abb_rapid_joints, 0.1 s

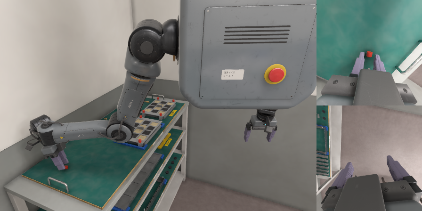R joints 74 51 -120 131 -57 -46 161, 283 -220 101, 20 0 -98, 1 -100 0, 94. L joints 10 16 92 74 -40 -105 -136, 144 671 39, 1 -21 -98, -100 -7 0, 29. Torso joints 536. Base. Camera -570 177 656, 91 7 -41, 6 -100 -3
T_ROB_R: MoveAbsJ [73.8,50.7,-119.9,130.7,-57.3,-45.6,160.6], vmax, fine, tool0;
T_ROB_R: g_MoveTo 94.0;
T_ROB_L: MoveAbsJ [10.1,16.1,91.5,73.9,-39.9,-105.4,-136.1], vmax, fine, tool0;
T_ROB_L: g_MoveTo 28.5;
Set_torso [535.9];
Set_base [0.0,0.0,0.0];

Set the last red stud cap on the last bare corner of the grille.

T_ROB_R: MoveAbsJ [73.8,50.7,-119.9,130.7,-57.2,-45.6,160.6], vmax, fine, tool0;
T_ROB_L: MoveAbsJ [9.5,15.7,91.2,73.2,-40.2,-104.0,-136.2], vmax, fine, tool0;
Set_base [0.2,0.1,0.0];
